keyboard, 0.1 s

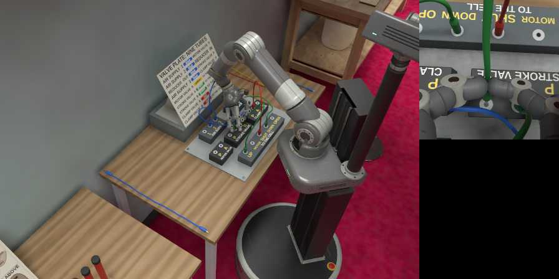R 184 1399 1419, 50 80 -33, -55 0 -84, 0, tips 0 -14 160, 30 99 175, 0 8 162, -30 94 176. Base. Camera 2344, 0 74 67, 100 0 0

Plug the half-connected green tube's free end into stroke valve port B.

> a1 f5 w1 index 0 -3 2
